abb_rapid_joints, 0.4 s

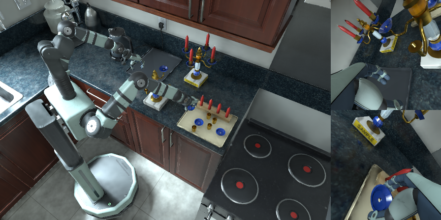R joints 124 -2 -29 85 -28 -2 6, 627 -308 73, 0 0 -100, 100 -2 0, 46, tips 13 9 105, 20 68 105, 5 67 105, -8 35 50. L joints 152 10 22 109 13 -10 -18, 538 105 188, 0 1 -100, -93 36 0, 45, tips 13 -11 104, 20 -68 105, 5 -68 105, -8 -34 56. Torso joints 767. Base. Camera -92 -902 1212, 40 47 -78, 75 -66 -1
T_ROB_R: MoveAbsJ [124.5,-2.4,-28.7,85.0,-27.8,-1.7,5.6], vmax, fine, tool0;
T_ROB_R: g_MoveTo 46.5;
T_ROB_R: Set_thumb [12.8,8.5,104.8];
T_ROB_R: Set_index [19.9,67.9,105.5];
T_ROB_R: Set_middle [5.2,67.3,105.2];
T_ROB_R: Set_ring [-8.4,34.7,50.2];
T_ROB_L: MoveAbsJ [152.3,10.1,22.3,108.8,12.6,-9.7,-17.8], vmax, fine, tool0;
T_ROB_L: g_MoveTo 44.7;
T_ROB_L: Set_thumb [12.7,-10.7,104.4];
T_ROB_L: Set_index [19.8,-68.0,104.9];
T_ROB_L: Set_middle [5.4,-68.1,105.3];
T_ROB_L: Set_ring [-8.4,-33.8,55.8];
Set_torso [767.1];
Set_base [0.0,0.0,0.0];

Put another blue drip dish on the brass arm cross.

T_ROB_R: MoveAbsJ [136.1,-4.3,-29.8,88.1,-37.8,-10.4,-3.0], vmax, fine, tool0;
T_ROB_R: g_MoveTo 31.7;
T_ROB_R: Set_thumb [13.3,14.1,104.8];
T_ROB_R: Set_index [19.2,65.6,105.4];
T_ROB_R: Set_middle [5.3,64.1,105.0];
T_ROB_R: Set_ring [-8.4,35.2,49.6];
T_ROB_L: MoveAbsJ [152.2,10.1,22.3,108.7,12.5,-9.7,-17.9], vmax, fine, tool0;
T_ROB_L: g_MoveTo 44.8;
T_ROB_L: Set_thumb [12.9,-10.5,104.4];
T_ROB_L: Set_index [19.8,-68.2,104.9];
T_ROB_L: Set_ring [-8.3,-33.8,55.9];
Set_base [0.0,0.1,0.0];
